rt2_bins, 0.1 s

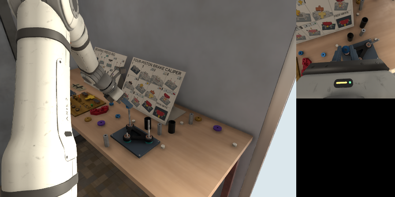R 556 318 153, 57 -20 -80, -33 -94 0, 25. Base. Camera 46 -217 571, 68 56 -47, 63 -78 -1

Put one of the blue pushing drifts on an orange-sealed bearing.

0 128 128 125 128 128 128 208 128 128 128
